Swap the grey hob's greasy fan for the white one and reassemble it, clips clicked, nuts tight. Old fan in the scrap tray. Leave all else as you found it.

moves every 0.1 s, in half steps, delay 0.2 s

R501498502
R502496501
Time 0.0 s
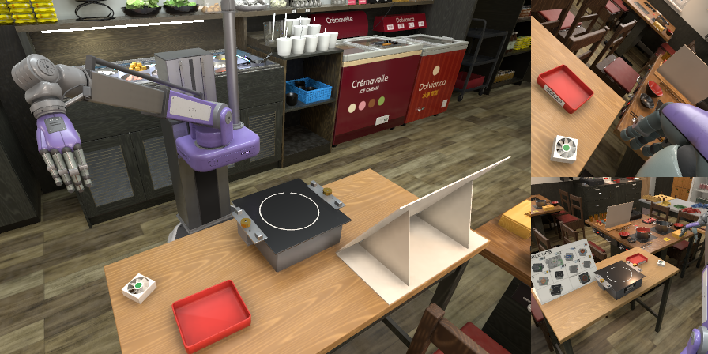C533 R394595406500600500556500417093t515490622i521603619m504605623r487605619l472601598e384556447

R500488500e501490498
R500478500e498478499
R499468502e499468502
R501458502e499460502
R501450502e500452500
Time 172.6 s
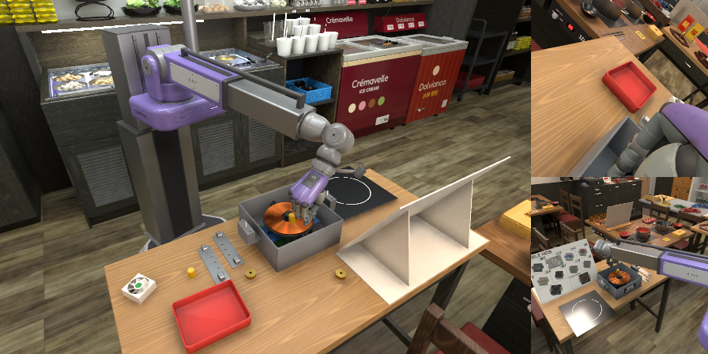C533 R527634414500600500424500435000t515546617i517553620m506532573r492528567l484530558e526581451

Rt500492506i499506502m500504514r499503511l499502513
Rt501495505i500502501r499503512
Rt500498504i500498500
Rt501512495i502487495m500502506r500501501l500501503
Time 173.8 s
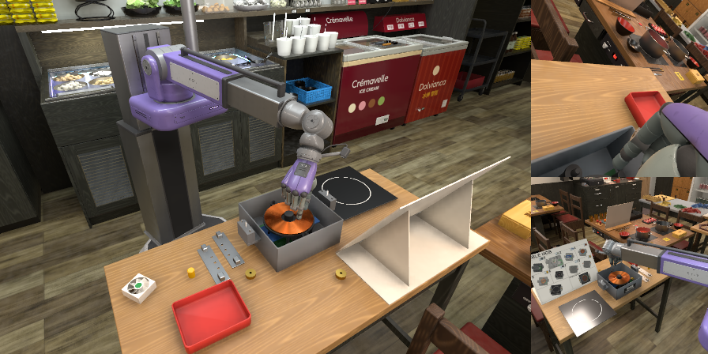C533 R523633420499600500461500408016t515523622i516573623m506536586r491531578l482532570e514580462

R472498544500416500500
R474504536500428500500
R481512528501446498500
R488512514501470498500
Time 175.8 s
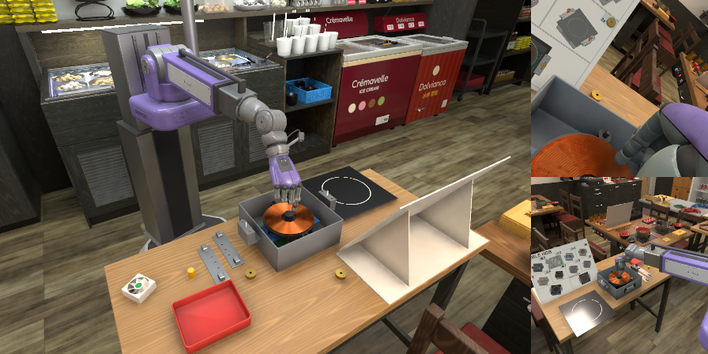C533 R516636431500600500535500406021t515520622i515575623m506536586r491532579l482533570e486583474

R500536500
R498536499
R500524500
R497510501
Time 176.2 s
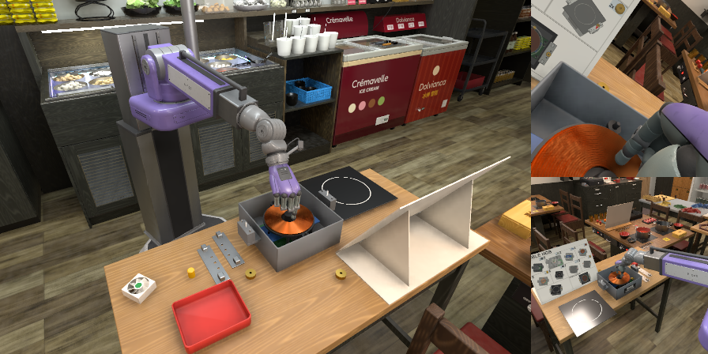C533 R516643432500600500535500406021t515520622i515575623m506536586r491532579l482533570e486587474

hold
hold
hold
hold
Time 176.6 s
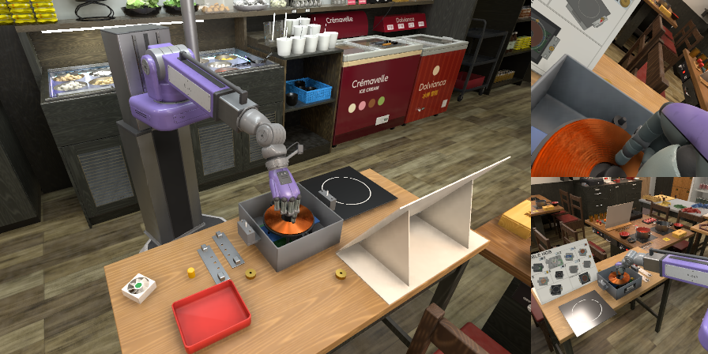C533 R516645432500600500535500406021t515520622i515575623m506536586r491532579l482533570e486590474

hold
Rt500501500i500501500
Rt500505500i500497500
hold
Rt500505500i500497500
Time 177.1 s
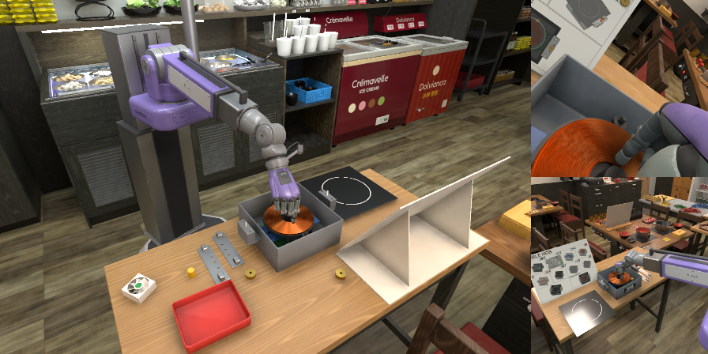C533 R516645432500600500535500406020t515521622i515576623m506536586r491532579l482533570e486590474

Rt500504500i500497500
Rt500504500i500497500
Rt500504500i500497500
Rt500505500i500497500
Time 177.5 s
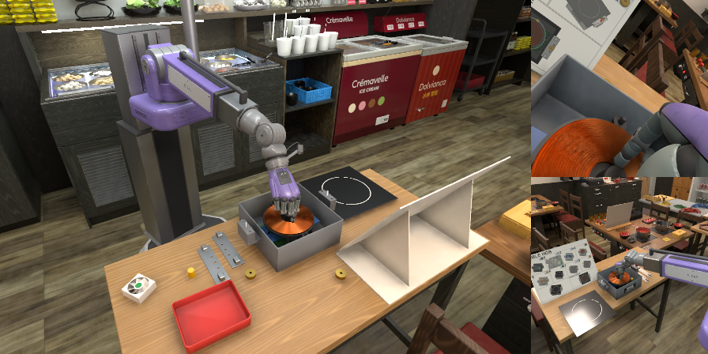C533 R516645432500600500535500406013t515526622i515572623m506536586r491532579l482533570e486590474

Rt499500500i500497500
Ri500496500
Ri501495499
Rt501510497i501493499m500500499r500499498l501500500
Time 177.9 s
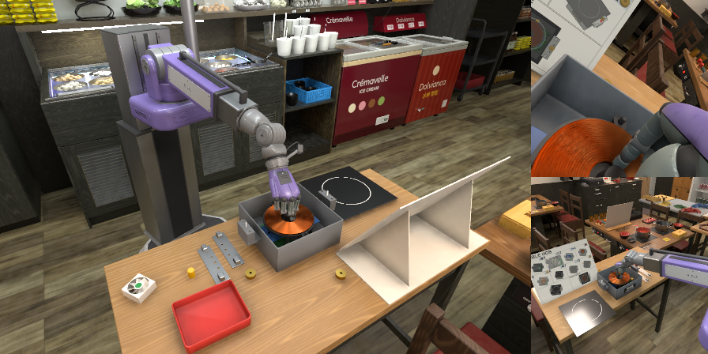C533 R516645432500600500535500406009t515528623i515568623m506536586r491532579l482533570e486590474

Rt502519494i502485497m500498496r500499496l501499497
Rt503527489i504476493l502499496
Rt503525490m500498496r500499496l502499496
Rm500498496r500499496l502499496
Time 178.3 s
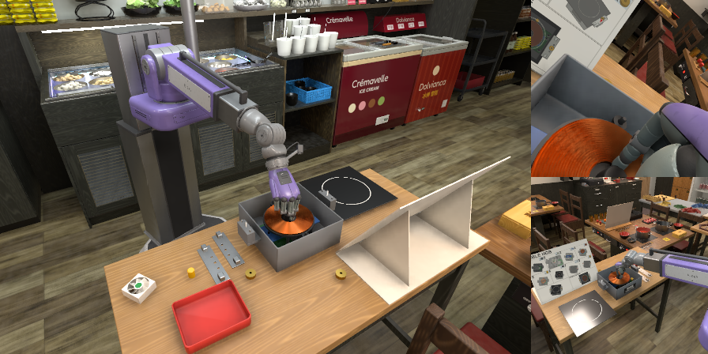C533 R516645432500600500535500406006t515530622i515566623m506535584r491531576l482532568e486590474

Rm500499496r500499496l501499496
Rm500499496r500499496l501499496
Rm500499496r500499496l501499496
Rm500499496r500499496
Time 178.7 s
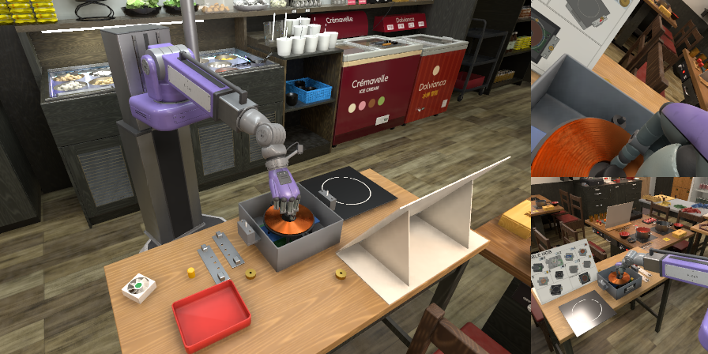C533 R516645432500600500535500406005t516530622i517566623m506533579r492530572l483531563e486590474

Rm500499496r500499496l500500498
Rm501499496r500499496
R498496499
R497490501m500500497r500500496l500501499
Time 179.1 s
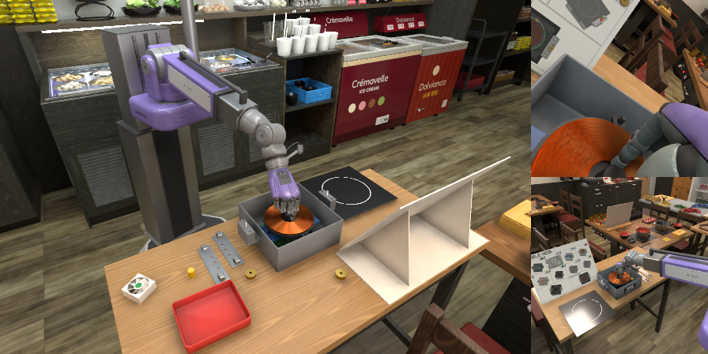C533 R516645432500600500535500406004t516530622i517566623m507532574r492528568l484530559e486590474

R497482501
R497468501
R501450503
R507422508m500501499r500501497l501500500
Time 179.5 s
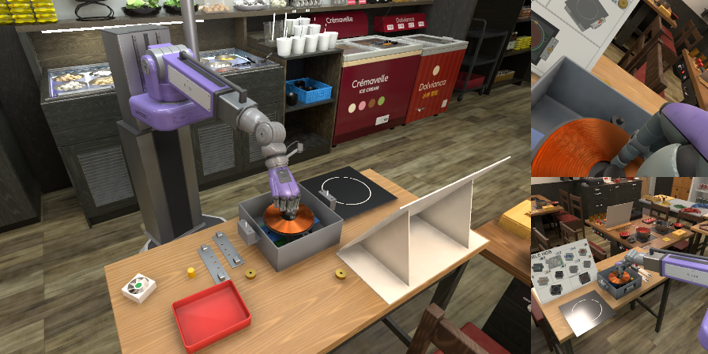C533 R516643432500600500535500406004t516530622i517566623m507532571r492528565l483531557e486589474

R521410520
R543416538
R564440558
R578466570
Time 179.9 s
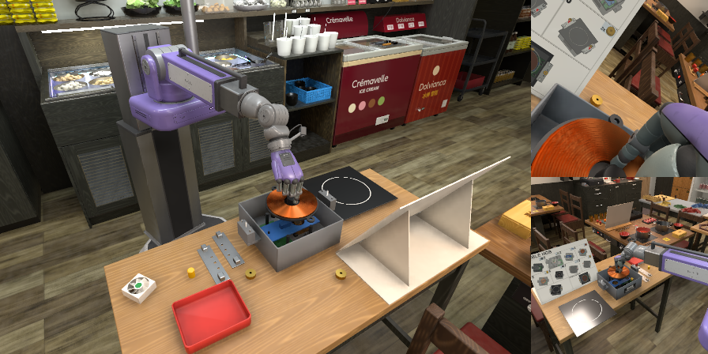C533 R519629434500600500535500406004t515530622i517566623m507533570r492529564l483531556e487579476

R585484576t504524491
R586494578
R586496578
R584496577
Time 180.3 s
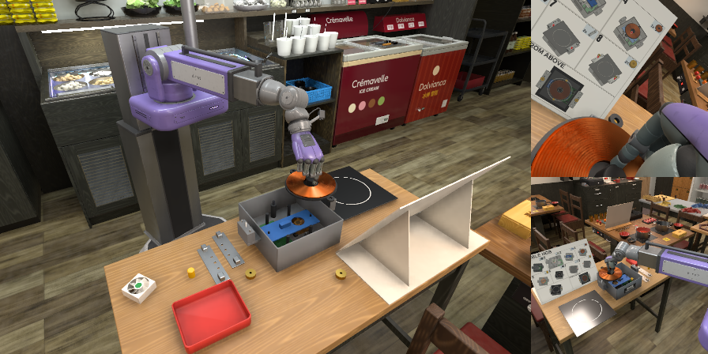C533 R536624449500600500535500406004t516530622i517566623m507533570r492529564l483531556e503573489

R585500576
R585504576
R578520570
R561550556
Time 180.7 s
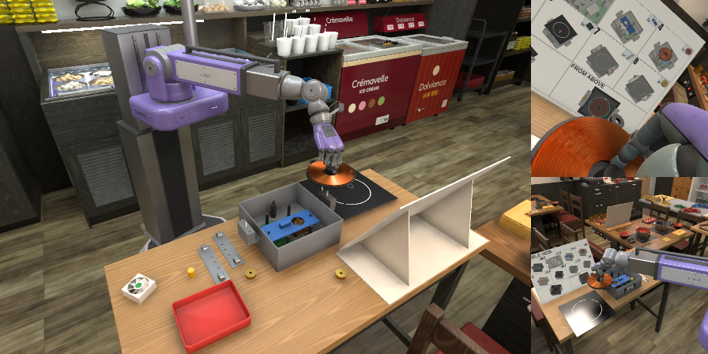C533 R551624462500600500535500406004t516530622i517566623m507533570r492529564l483531556e514573498

R539582538
R518602518
R503602504
R497592501
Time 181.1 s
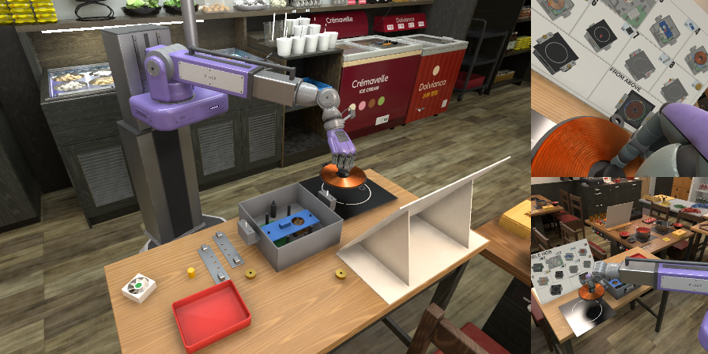C533 R563636472500600500535500406004t516530622i517566623m507533570r492529564l483531556e526581506

R496574500
R497548501t504524490
R496526500
hold
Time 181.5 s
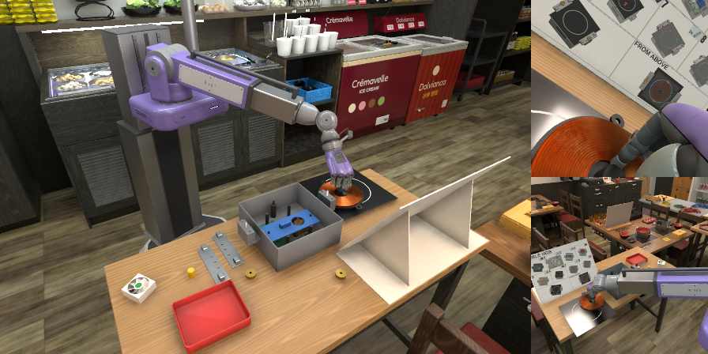C533 R563654473500600500535500406004t516530622i517566623m507533570r492529564l483531556e527597507

hold
R498498499
hold
R498500499t503520492i501479494
Rt501509497i500491498r500500499
Rt501500500i501500500r500500499l500500499
Rt501500500i501501500r499500500l499500500
Rt501499500i501501500r499500500l500500501
Rt500499500r500501500l501500501
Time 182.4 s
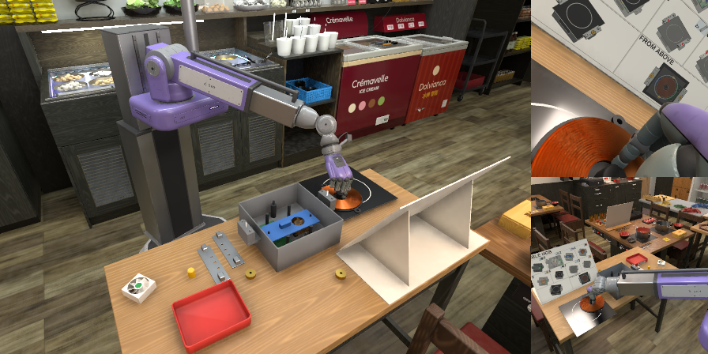C533 R563656473500600500535500406006t517529622i517568623m507533570r493529564l483531556e527600507

Rt500498500i500502500r501500500l501500500
Rt500493500i500507500m500500504r500500503l500500502
Rt499487500i499510500m500501510r499500507l500501505
Rt498485500i498508500m500502511r499501506l500501510
Rt497487499m499503510l500500506
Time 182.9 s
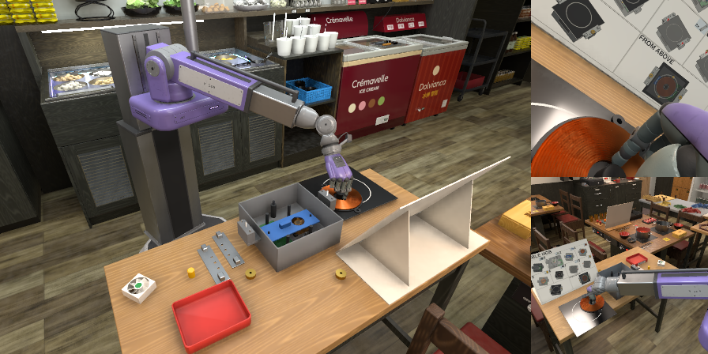C533 R563656473500600500535500406012t517525622i517573623m507533572r492529566l483531557e527600507

Rt497491499i498500500m499502507r500501503l500499506
Ri499499500m500501503r500501503l500500505
Rt500503501m500501503r500501503
Rt501506501r499501503
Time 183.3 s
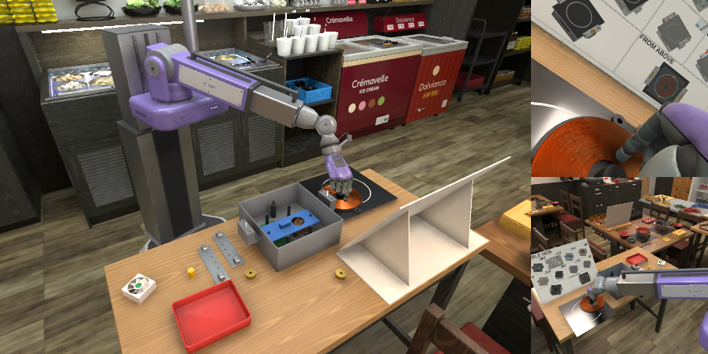C533 R563656473500600500535500406032t514510621i515578623m506535585r492530574l482530566e527600507

Rt501507501l500501502
Rt501506500r500500502l500501502
Rt501505500r500500501
Rl500501502
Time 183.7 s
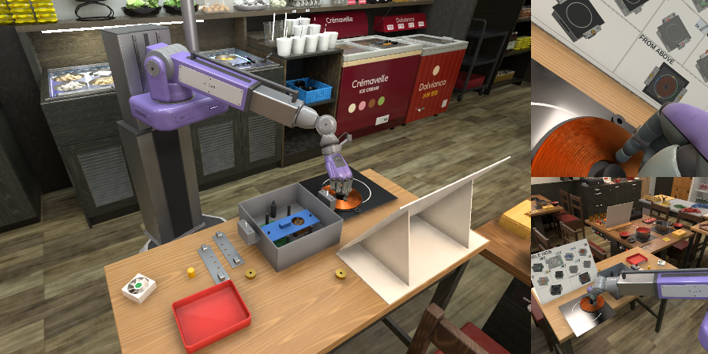C533 R563656473500600500535500406027t515515622i515578623m506536587r491531577l482531569e527600507

Rt501503500
hold
R498484499
R496464498
R487438491498508499500t500499500
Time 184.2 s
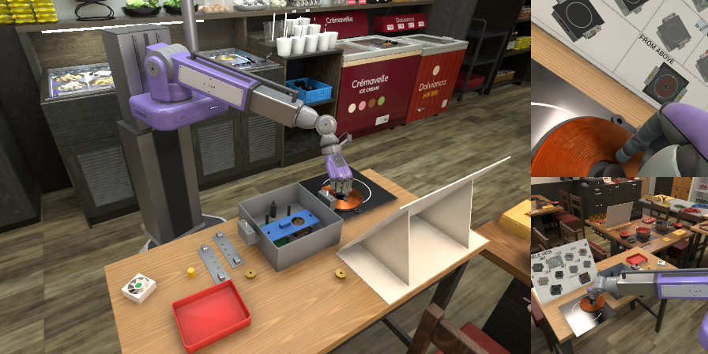C533 R563656473500600500535500406023t515519622i515578623m506536587r491532578l481532570e527599507

R474420480498520499500
R459412465500532500500t499498500
R447416454500542500500
R436428446500550500500
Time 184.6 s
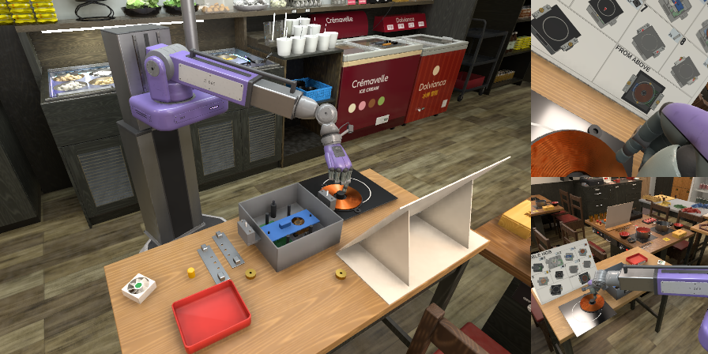C533 R560644470501600500527500404024t515518622i515578623m506536587r491532578l481532570e526592506

R426440439499558502500
R421460432499562502500
R416478427499566502500
R414492426500568500500
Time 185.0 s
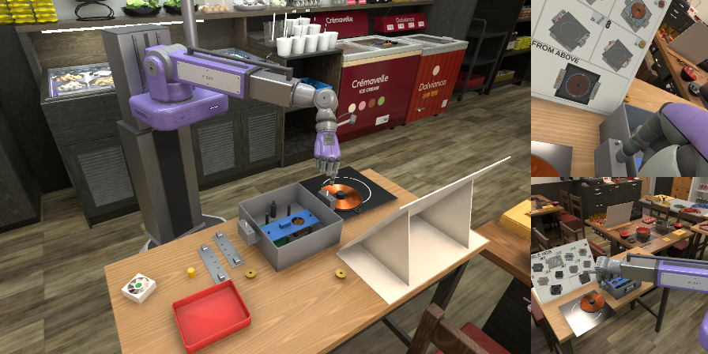C533 R548631460501600500494500400025t515517622i515578623m506536587r491532578l481532570e523580500

R414502426500570500500
R415512424501570503500
R414518423501570503500
R416526427501566503500
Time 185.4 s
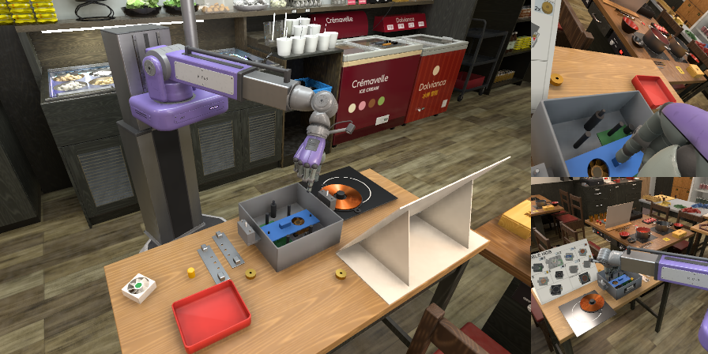C533 R532630446501600500451501413025t515517622i515578623m506536587r491532578l481532570e521577487

R421534432499562502500
R439544448499548502500
R462550469499530502500
R483538489
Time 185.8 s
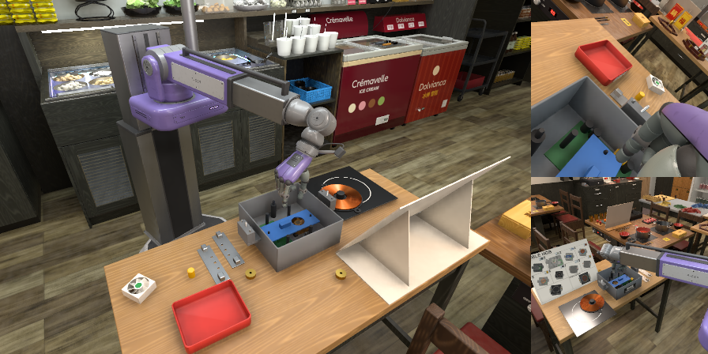C533 R516637431501600500417501444025t515517622i515578623m506536587r491532578l481532570e517584466

hold
hold
R498498499
hold
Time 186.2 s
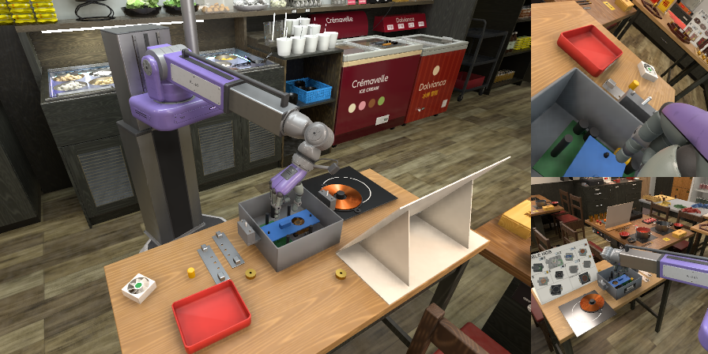C533 R514642430500600500414500449025t515517622i515578623m506536587r491532578l481532570e516588464

hold
R497510501
R498520499
R498530499
R498532499
R497536501
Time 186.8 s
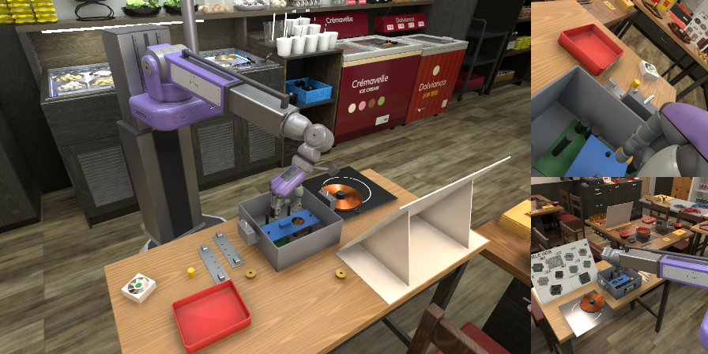C533 R514644430500600500414500449025t515517622i515578623m506536587r491532578l481532570e517591463

R497536501
R499524502
hold
hold
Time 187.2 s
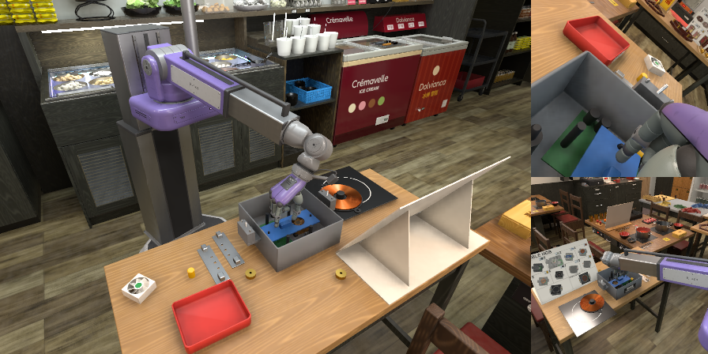C533 R514652430500600500414500449025t515517622i515578623m506536587r491532578l481532570e517597463

hold
Rt500502500i500498500
R498498499t500505500i500495500
hold
Rt500504500i500495500
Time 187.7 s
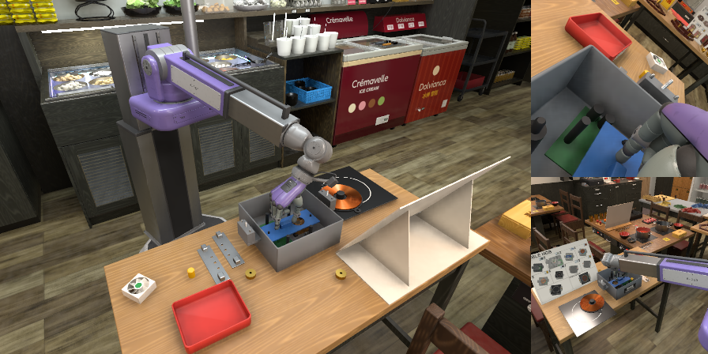C533 R514652430500600500414500449024t515518622i515577623m506536587r491532578l481532570e517597464

Rt500504500i500494500
Ri500494500
Rt500504500i500498500
Rt500504499i500494499l501500500
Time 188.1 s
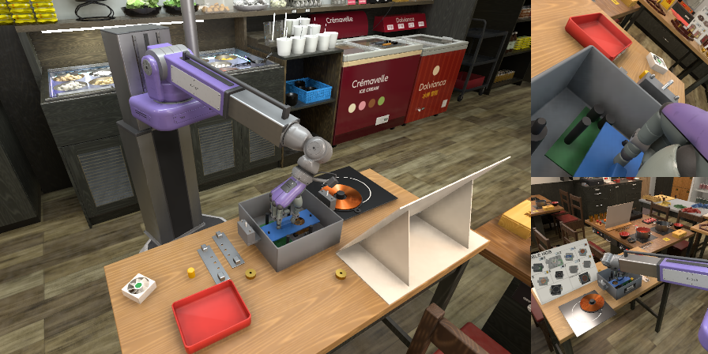C533 R514652430500600500414500449016t515523622i515571623m506536587r491532578l481532570e517597463

Rt501510497i501488498m500499497r500499496l501500498
Rt501516495i502481496m500498496l502499496
R497498501t502516495i503481496m500498496r500499496
Rm500498496r500499496l502500496
Rm500498496r500499496l502499496
Rt501516495m500499496r500499496l501499496
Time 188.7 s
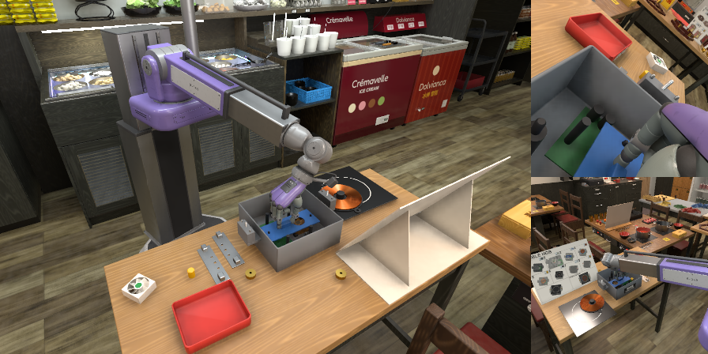C533 R514652430500600500414500449012t515525622i515569623m506535583r491531575l483531567e517597463

Rm501499496r500499496l501499496
Rm501499496r500499496l501500497
R498490499m500499496r500499496l501500497
R498474499m500499496r500499496
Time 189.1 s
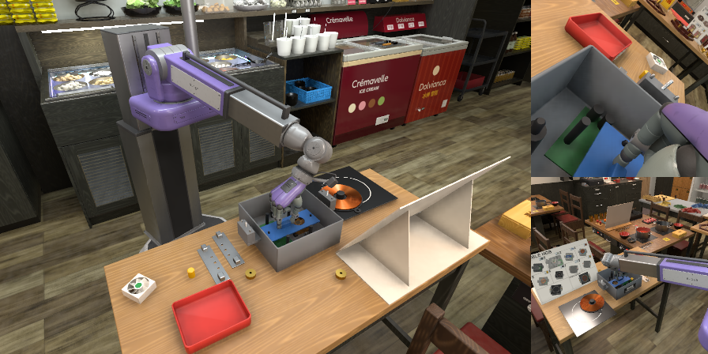C533 R514652430500600500414500449012t515525622i515569623m507533579r492529571l483530562e517597463

R497448501m500499496r500500496l500501498
R497418501
R504396505500496500500m500500497r500500497l500501499
R516386513500490500500
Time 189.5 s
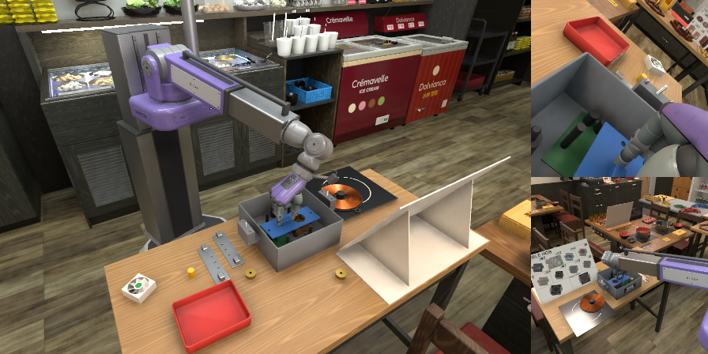C533 R514646430500600500414500449011t515525622i515569623m507532573r492528567l484531557e517590464

R540402527500478500500m500501498r500500497
R571434546500462500500
R593470560500448500500
R604490565500442500500
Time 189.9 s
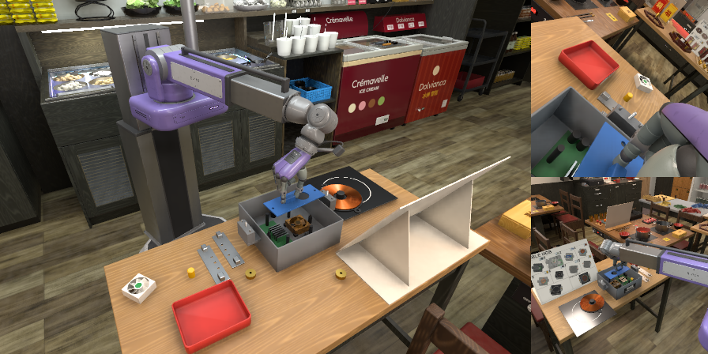C533 R517628432500600500418500443011t515525622i515569623m507532571r492528565l483531556e518576467

R605498566500440500500
R607500567501440498500
R607502567501440498500
R607502567501440498500
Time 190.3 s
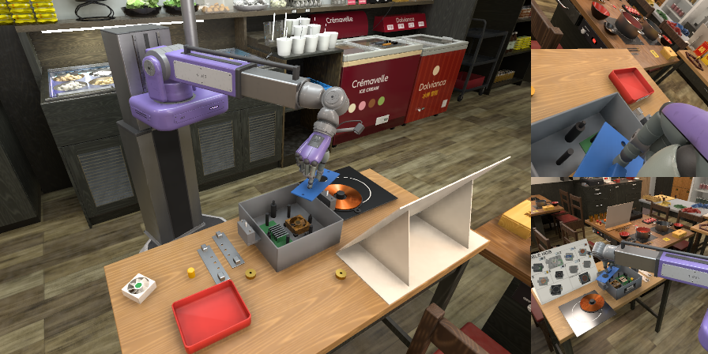C533 R536624444499600500443499418011t515525622i515569623m507533570r492529564l483531556e528573482

R605508566501440498500
R604518565501442498500
R600532563499444497500
R598546562499444497500
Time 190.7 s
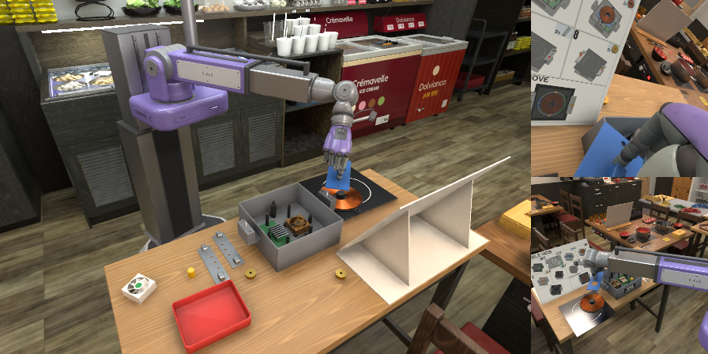C533 R557625456499600500480500402011t515525622i515569623m507533570r492529564l483531556e537574495

R593554560502446496500
R593558560502446496500
R591562559501448498500
R587570554501450498500
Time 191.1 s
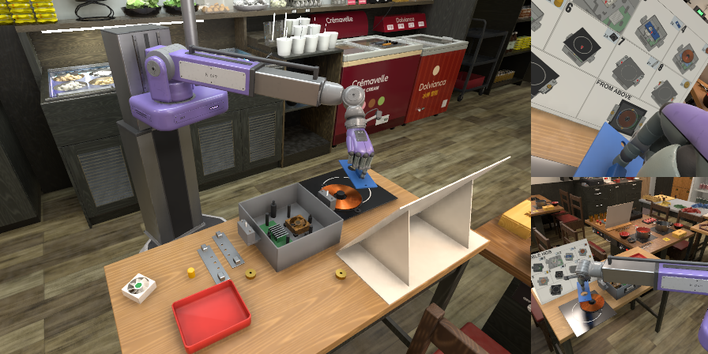C533 R577633468499600499516499401011t515525622i515569623m507533570r492529564l483531556e545581504

R570576543501460498500
R543580527502474496500
R518568514502488496500
R504550505
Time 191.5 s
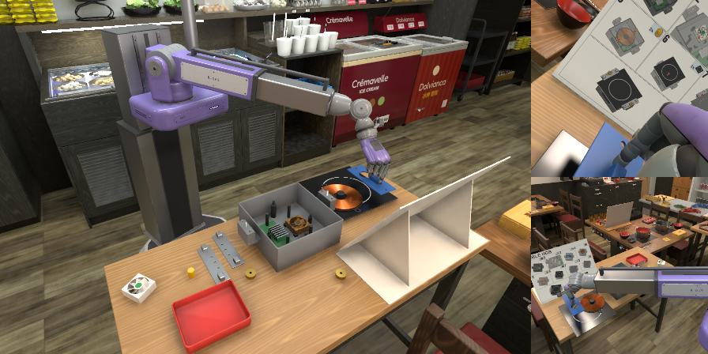C533 R594646479499600499547500412011t515525622i515569623m507533570r492529564l483531556e554592509

R497528501
hold
hold
R498498499
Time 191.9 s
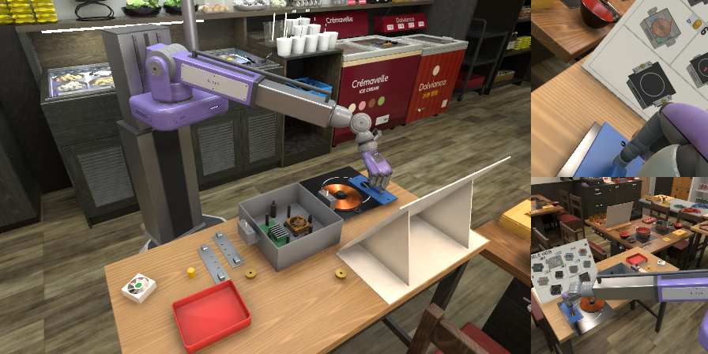C533 R596657480500600500551500414011t515525622i515569623m507533570r492529564l483531556e555601510

hold
Rt501512497i501486498
Rt500504499i500495499r500500499
Rt500499500i500501500r500500499
Rr499500500
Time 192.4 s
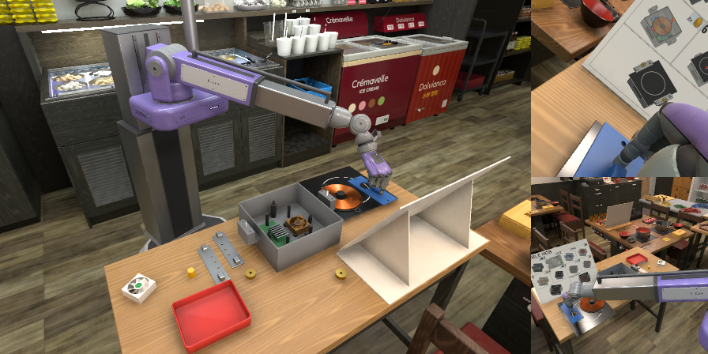C533 R596657480501600500551500414012t515524622i515569623m507533570r492529565l483531556e555601510

Ri500501500r499500500
Rt500499500i500501500r500500499
Rt500497500i500503500r500500499
Rt500493500i500507500m500500504r500500503l500499504
Rt500491500i500510500m500501505r500501507l500500505
Rt500491500i500510500m499502511r500501505l499501509
